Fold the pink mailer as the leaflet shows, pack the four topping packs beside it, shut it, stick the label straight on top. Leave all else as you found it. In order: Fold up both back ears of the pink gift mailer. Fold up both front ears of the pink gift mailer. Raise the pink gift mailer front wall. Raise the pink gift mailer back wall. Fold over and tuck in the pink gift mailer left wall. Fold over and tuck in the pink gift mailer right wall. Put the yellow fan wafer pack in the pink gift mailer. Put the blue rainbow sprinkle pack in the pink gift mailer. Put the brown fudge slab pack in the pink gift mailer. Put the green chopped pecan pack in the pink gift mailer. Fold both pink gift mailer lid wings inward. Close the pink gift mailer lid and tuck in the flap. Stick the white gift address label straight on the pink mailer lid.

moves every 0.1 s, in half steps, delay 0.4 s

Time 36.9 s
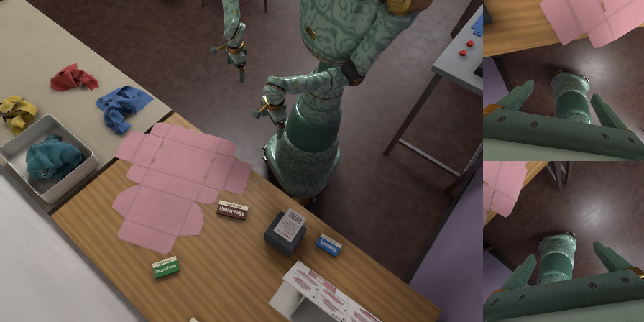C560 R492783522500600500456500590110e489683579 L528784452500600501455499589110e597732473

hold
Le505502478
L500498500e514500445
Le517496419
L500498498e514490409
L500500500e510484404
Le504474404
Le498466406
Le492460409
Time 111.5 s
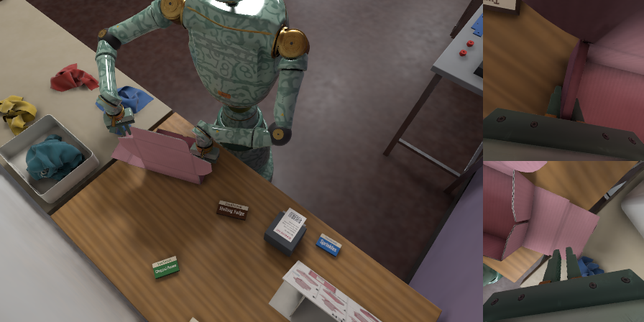C560 R375815463503600499403503474012e363750535 L460835430496597477404503529011e533771434

R452518505500538502495
R452520505500538502500
R454518505502536502500
R470510502502524502500
hold
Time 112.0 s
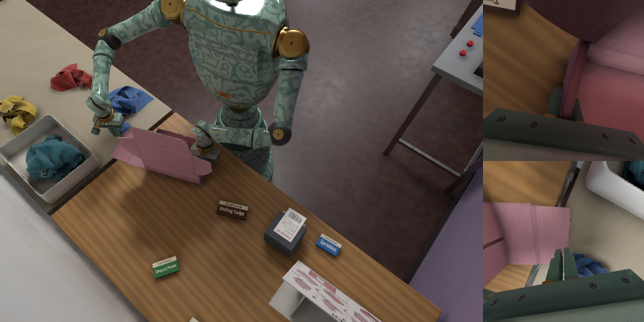C560 R362820465501600500400501509000e363751536 L460835430496597477404503529011e533771434

R498500500
hold
R500506500
R502528498
R504550498
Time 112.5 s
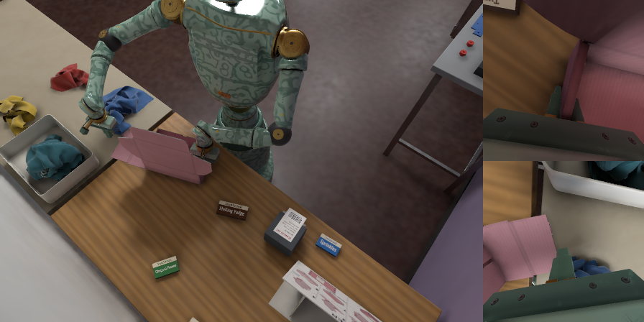C560 R354823466500600500404500529000e364751535 L460835430496597477404503529011e533771434

R506558498500502500500
R506550498
R504536500
R502524500
R504514498
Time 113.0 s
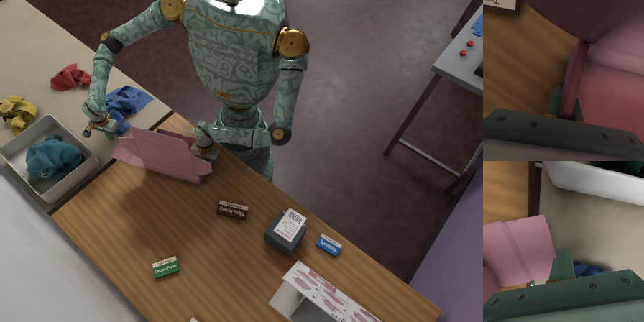C560 R355830466500600501404500529000e365754534 L460835430496597477404503529011e533771434

R508510497
R516510493
R523510491
R523510491
hold
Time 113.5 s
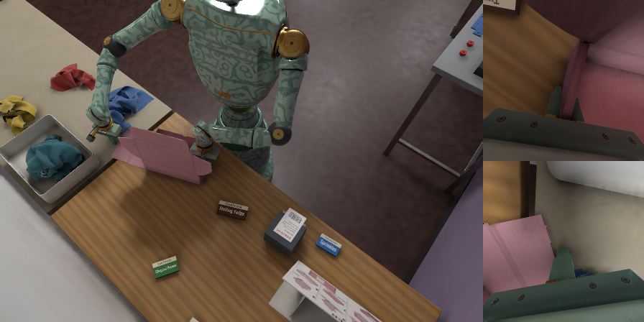C560 R356836466499600500405499530000e367757533 L460835430496597477404503529011e533771434

R514510495
hold
hold
R512504495
R512500495
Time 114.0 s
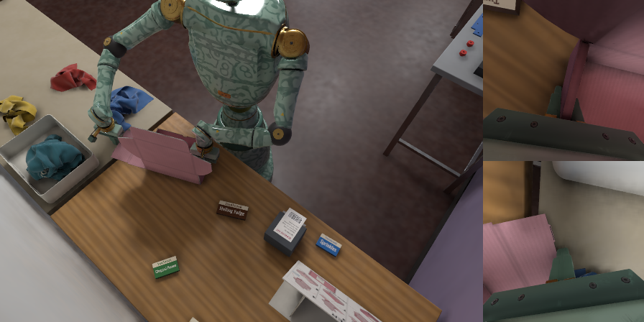C560 R357836465498600501405498530000e367758532 L460835430496597477404503529011e533771434

hold
hold
R512482495
R514464495
R521450491 L502514496492500493500
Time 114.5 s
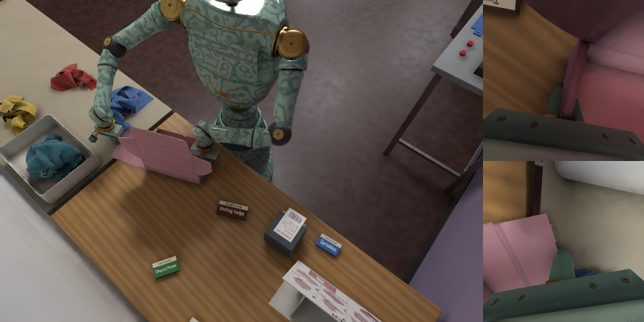C560 R358836465499600501405498530000e367758532 L460835430496597477404503529011e533771434

R527446490
R535446486
R541450487
R533466488
R518484493
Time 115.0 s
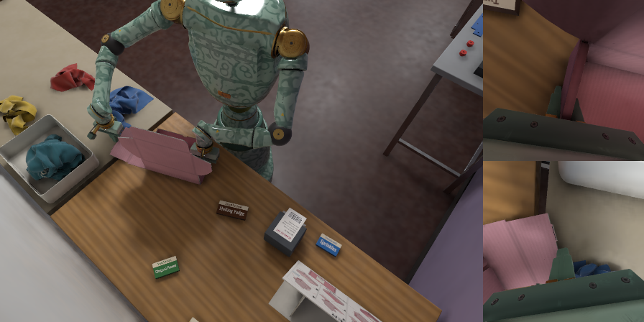C560 R359828465498600501405498530000e366755533 L460835430496597477404503529011e534771434

R496504500
R478518507498500498510
R467524508498500498507
R473524508500498496516
R488514501500500496500
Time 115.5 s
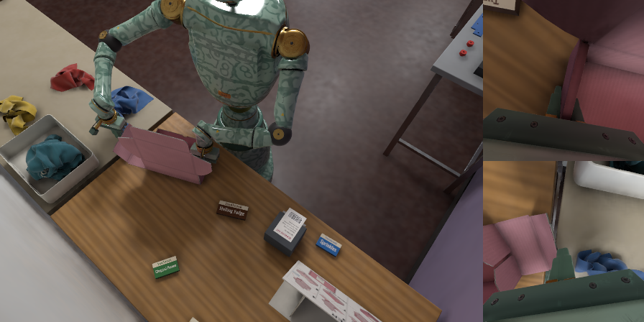C560 R365819463499600501405499530000e364751533 L460835430496597477405503530011e533771434

R510504497498500494540
R535502488497500492540
R547506483497498490522
R529498490
R510498497
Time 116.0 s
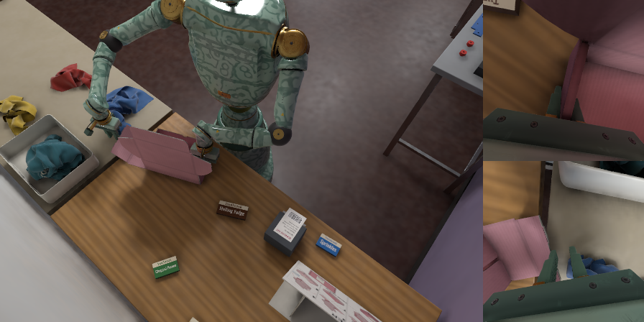C560 R358823465500600500405500530037e364752535 L460835430496597477405503530011e534771434

hold
hold
hold
hold
hold
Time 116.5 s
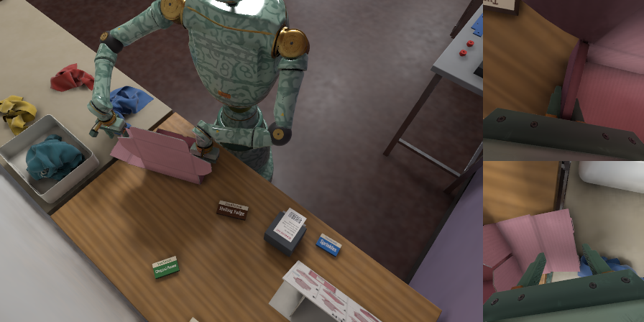C560 R366824462506600498405507529070e365753534 L460835430496597477405503530010e533771434

R498502498
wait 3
R502520500500502498500
R502538502500502496500
R504544502
R504536500
R504532498498500500500
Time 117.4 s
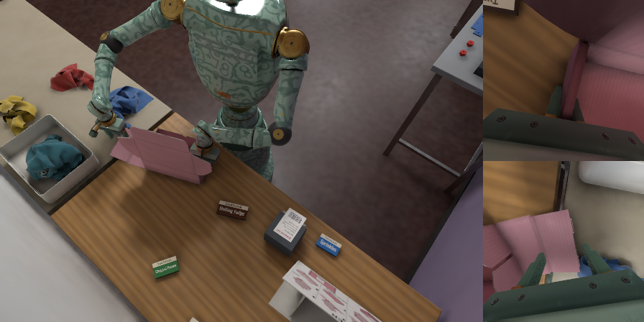C560 R366824462506600498405507529070e365753534 L460835430496597477405503530010e533771434

R504526498
R510510497
R517488491498500502500
R519466485494500504500
R519450483490500505500
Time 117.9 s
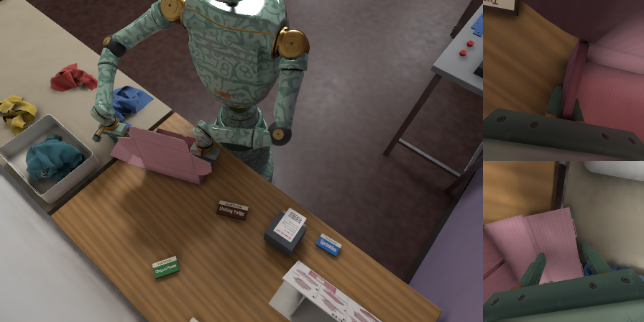C560 R367833462508600498405509530070e367757533 L460835430496597477405503530010e533771434

R527446478486500505500
R534450476486500507487
R540458472484500507500
R544472471481500509460
R530492474483502511460
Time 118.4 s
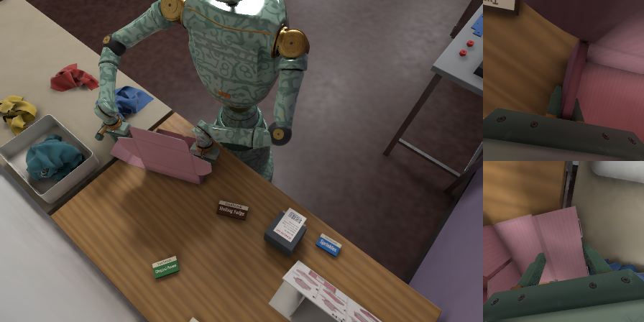C560 R370828461505600493405507530071e366756534 L460835430496597477405503530010e534771434

R513510481485500513485
R505512488491500509500
R502506494496500504500
hold
R498500498500500500486
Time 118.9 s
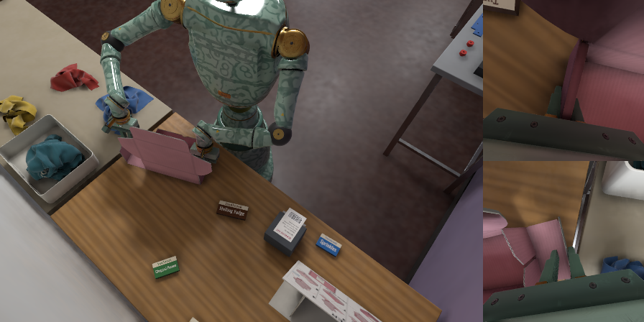C560 R378819455496598479405503530019e365755536 L460835430496597477405503530010e533771434

hold
hold
hold
R510482493502498502500
R519462489503498508500
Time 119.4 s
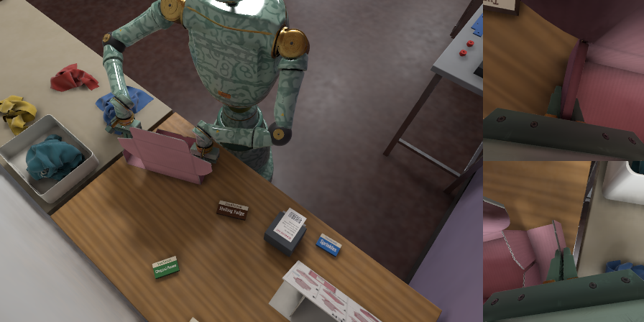C560 R378821453491597476405499530003e366756536 L460835430496597477405503530010e534771434

R527452486503498512500
R533456486503498510500
R539460484501500510500
R543464485501500510500
R549470483501498508500
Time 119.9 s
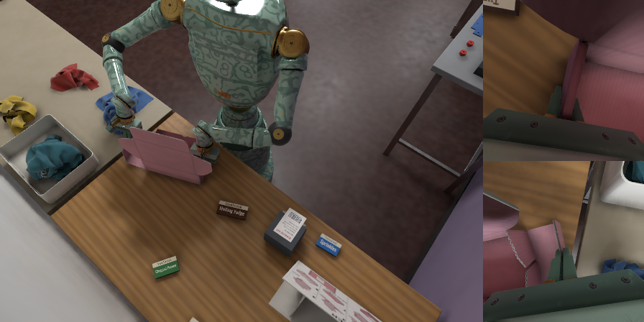C560 R379817453487597477405494529002e366755534 L460835430496597476404503529010e534771434

R551476481499498508500
R553484481500498506500
R555490482500498506500
R557496480500498506500
R555500482500498506500
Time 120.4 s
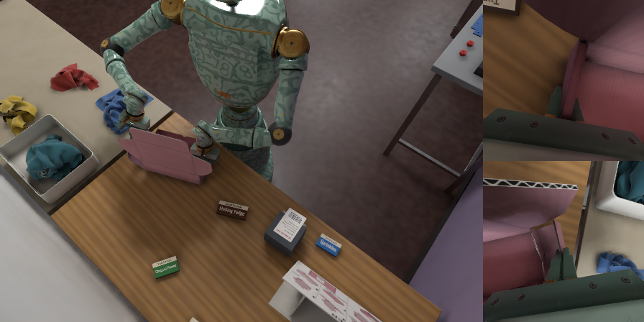C560 R388806450473595482407479529002e368753523 L460835430496597476404503529010e534771434

R537506486
R510510495498500494510
R476508504495500484507
R449500513490500473504
R433488520488498467500
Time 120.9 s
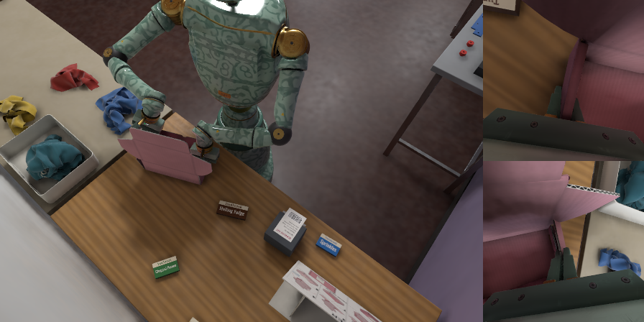C560 R400801446462591485410467528003e374752509 L460835430496597476404503529010e533771434

R426484523488498465500
R424480523488500463500
R424480523488500463500
R431492520490500465500
R437510518490500467500
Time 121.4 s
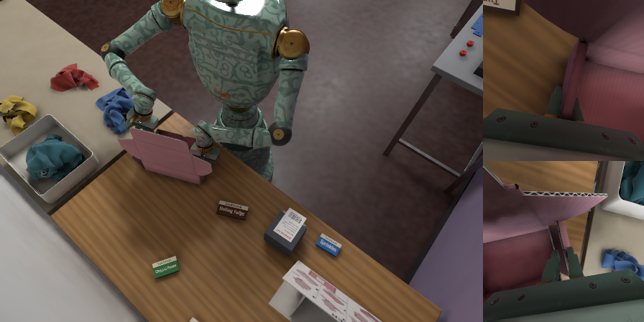C560 R394801448476595481406482529016e368752520 L460835430496597476404503529010e534771434

R439530516488500467500
R441540518488500467500
R459530511493500478500
hold
hold
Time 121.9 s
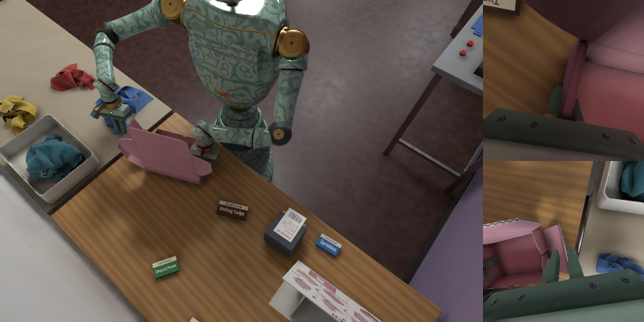C560 R376799454506596472405515529016e362747541 L460835430496597476404503529010e534771434

hold
hold
hold
R500502500
R502502500
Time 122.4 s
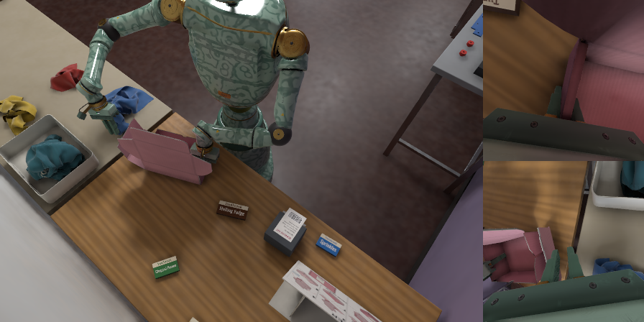C560 R367804456521592467409531528016e362748546 L460835430496597476404503529010e533771434

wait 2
R498502498
hold
R510516495498500496500
R531542488495500488500
R545554483493498480510
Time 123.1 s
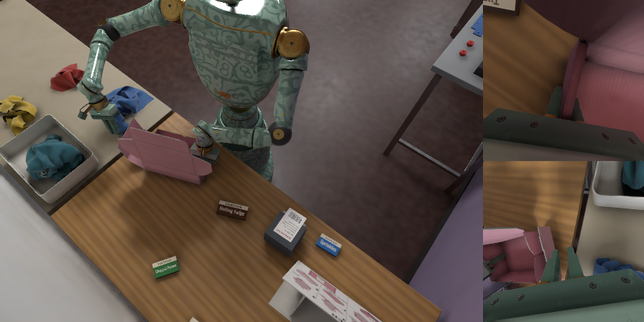C560 R368804456521592467409531528016e362748546 L460835430496597476404503529010e533771434

R547542483493500478500
R545526485493500478517
R545518485493500478500
R543522487494500476517
R539534488492500475500
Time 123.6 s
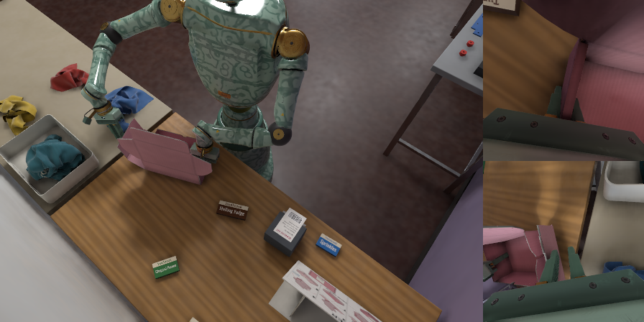C560 R373811454528589465412539526026e363752545 L460835430496597476404503529010e533771434

R533538490493500480500
R533530490497500488500
R537512488498500494500
R543498487500500500500
R547492485504498506503
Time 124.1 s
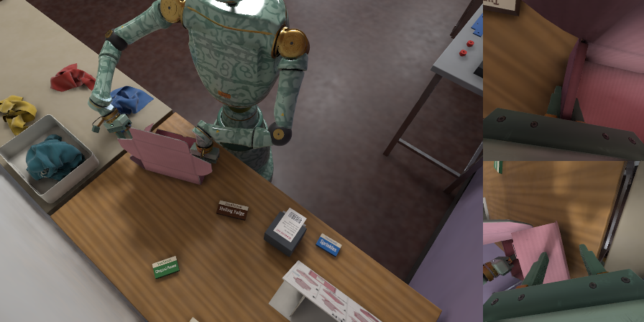C560 R384817451546579459422558523060e367759543 L460835430496597476404503529010e533771434

R545484485503498510500
R541482487503500512500
R539486486503500510500
R535498488505500512503
R529510490507500520500
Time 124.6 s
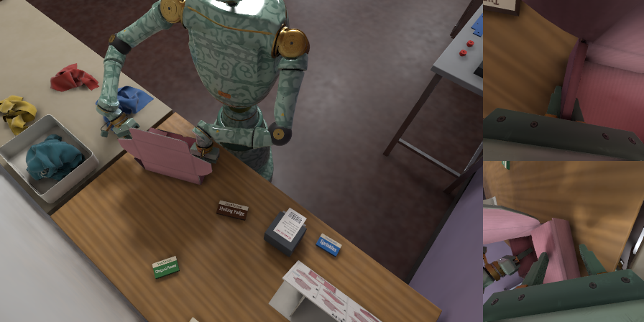C560 R394819448551575458426563522062e369763542 L460835430496597476405503530010e533771434

R520518493508500529500
R512520495510500533500
R504522498512500535500
R502526498512500535500
R500530498512500537494
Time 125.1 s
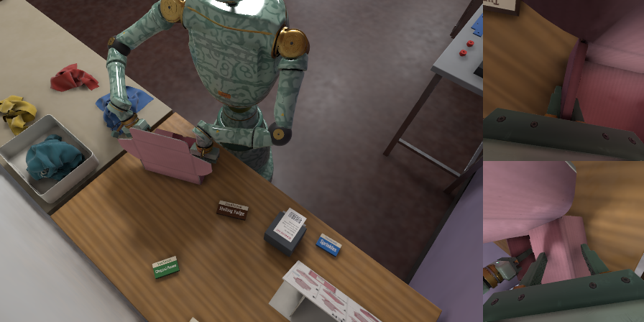C560 R404817445541582461418552524066e369762537 L460835430496597476405503530010e533771434

R498534500512500535500
R494536500510500531486
R488538501506500524500
R492540501505498516487
R488540503503500510500
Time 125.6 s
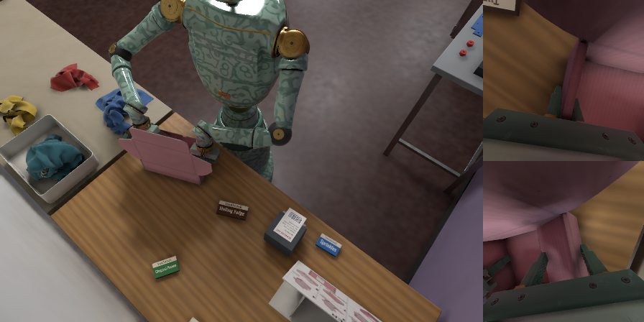C560 R406823445514594469407523528060e372764528 L460835430496597476405503530010e533771434

R492530503504500506487
R488512505503500508500
R494504504504500506490
R492500503504500506500
R494500504502500506490
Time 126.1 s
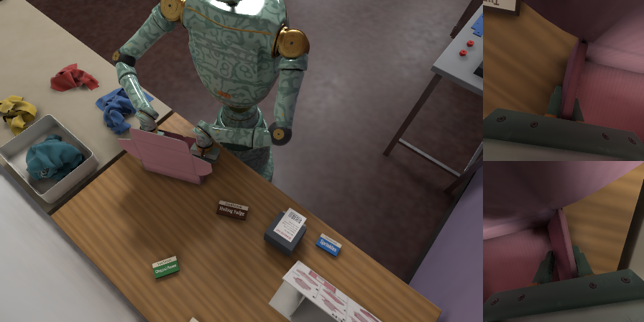C560 R403831445493596475404501529035e376767523 L460835430496597476405503530010e534771434

R492498503
hold
hold
R498498500502500504496
hold
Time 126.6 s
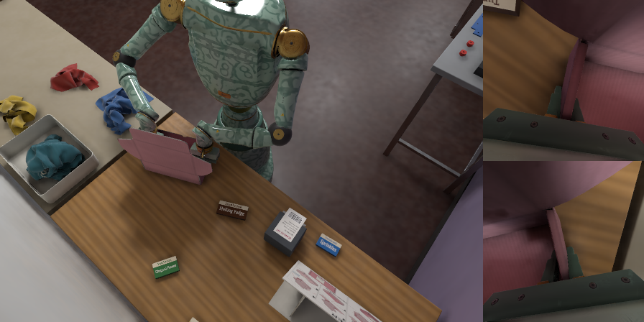C560 R400832446489597476404497529015e376767524 L460835430496597476405503530010e534771434

hold
hold
hold
hold
hold
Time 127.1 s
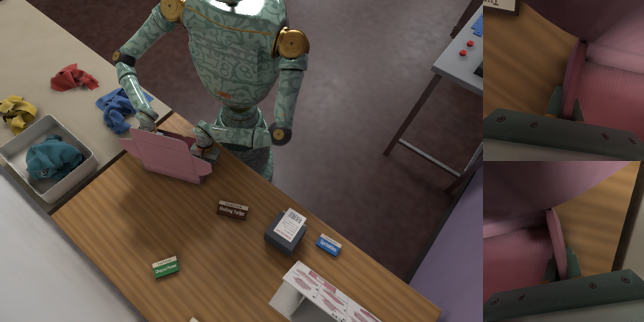C560 R400832446489597476404497528013e375767524 L460835430495597476405503530010e534771434

R498508498
R500516498
R500522500
R500528500502500502494
R500528500
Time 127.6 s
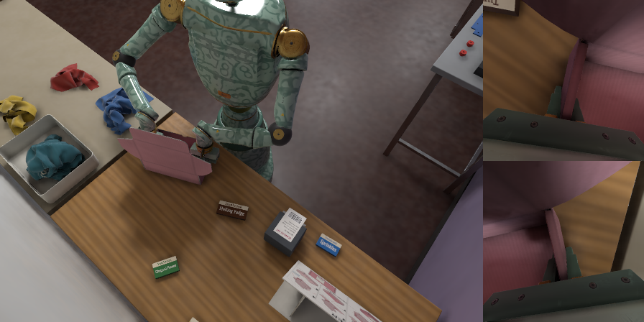C560 R400832446489597476404496528012e375767524 L460835430495597476405503530010e534771434

R500532500
hold
R500534500504500506504
hold
hold
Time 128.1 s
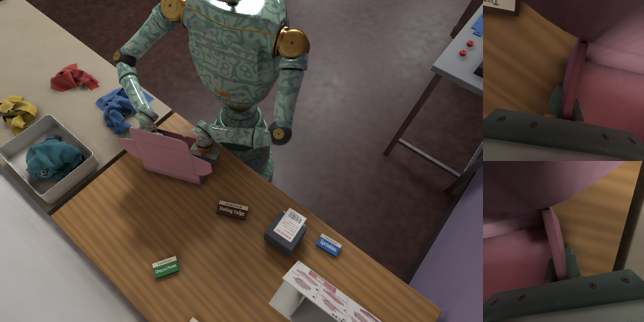C560 R400833446490596475404498529010e376767524 L460835430496597476405503530010e533771434

hold
hold
hold
hold
R500528498
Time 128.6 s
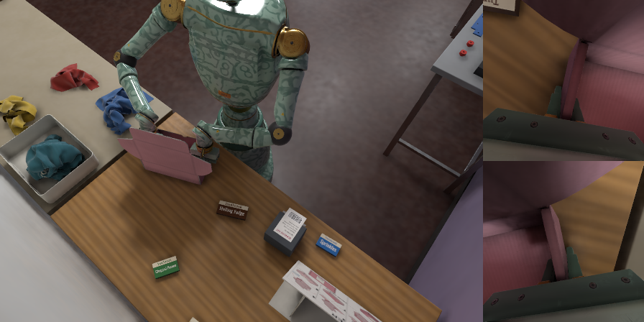C560 R400834446490597476404497528014e376768524 L460835430496597476405503530010e533771434

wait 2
R498526498500502504494
R498524500500502504486
R496522500
hold
R494526500
R494528500499500508504
R494530500
hold
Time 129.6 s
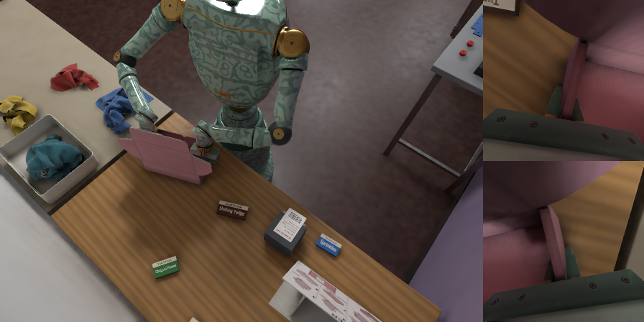C560 R400834446491597477404498529010e376767524 L460835430496597476405503530010e533771434

hold
hold
hold
hold
hold
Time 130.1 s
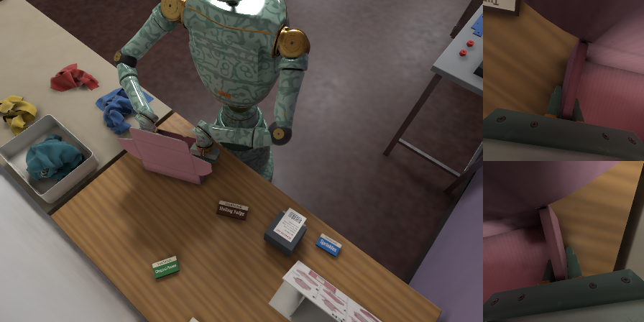C560 R399835447490597478404496529013e376768523 L460835430496597476405503530010e533771434

hold
hold
R498516498498500502508 L504502496494500494514
R498504500498500502516 L506486494494498494520
R496490500 L504460494
R498474498 L502436498
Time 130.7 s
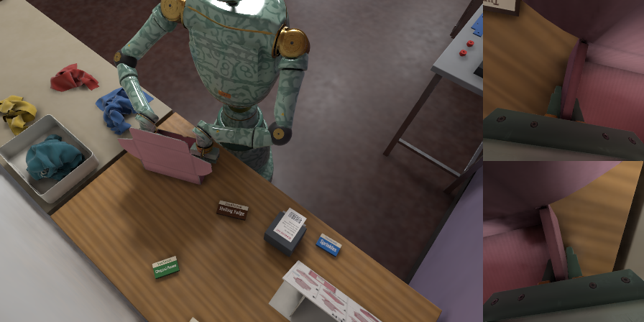C560 R399835447489597478404496529014e376768523 L460835430496597476405503530010e533771434

R500450498 L500422500496500498500
R500432502498500502500 L500418502
R500426502 L500416502
R500424500 L498422502
R500422500 L498450502
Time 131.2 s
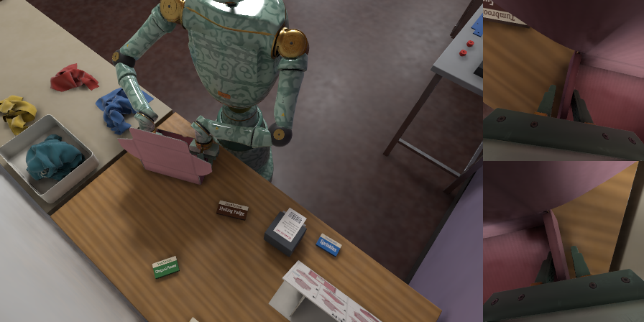C560 R399831446488597477404495528030e375767524 L461825429498597474404506529030e534768432

R500428502 L500480502
R500454502
hold
R500498500
hold
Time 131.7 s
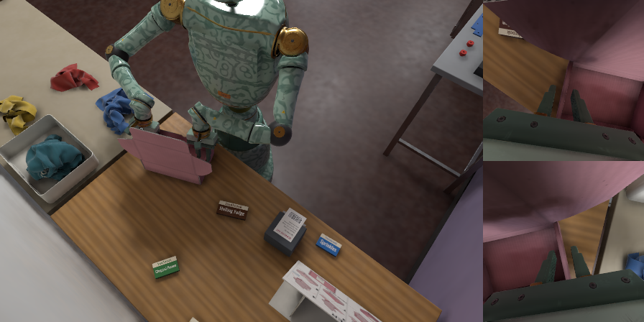C560 R399811446488596476404495529030e371759523 L461808429499596473405507529030e532759426

hold
hold
hold
R502500502
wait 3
R468474528506498506506 L541490481502504502500
